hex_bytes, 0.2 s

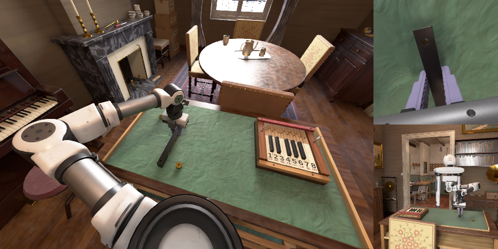R -51 524 428, 0 100 0, 94 0 -34, 21. Base. Head -1 47. Camera 573, 0 74 68, 100 0 0

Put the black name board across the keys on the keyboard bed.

84B8FD5CC7FE8088BAFFF800800800800800
